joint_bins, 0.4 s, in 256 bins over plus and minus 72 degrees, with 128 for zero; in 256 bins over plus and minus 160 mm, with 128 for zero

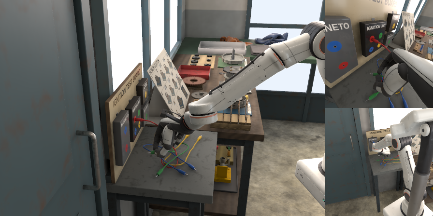R joints 4 24 104 -74 48 126, 722 -170 54, 44 -1 -90, 2 -100 2, 0, tips 25 51 155, 26 77 157, 9 63 93, -14 60 83, -31 58 75. Torso joints 439. Base. Camera 867 906 724, -14 -90 -41, -99 16 -1

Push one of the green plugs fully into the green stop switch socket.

136 109 143 138 131 120 0 129 130 128 129 126 127 128 129 125 128 129 126 127 129 126 128 128 128 128
